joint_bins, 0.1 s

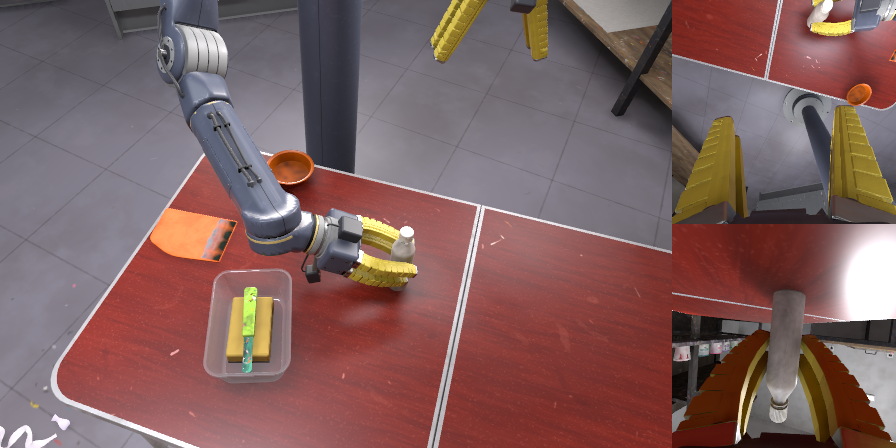R joints 41 2 -47 48 116 -67 112, 641 147 68, 0 91 -42, -100 0 0, 33. L joints 87 51 -83 125 -128 117 -141, 470 240 353, 0 0 -100, 7 -100 0, 110. Camera 1117 35 778, -61 -1 -79, -2 100 0

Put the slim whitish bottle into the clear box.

128 131 126 137 126 129 136 54 128 128 128 128 128 128 128 255
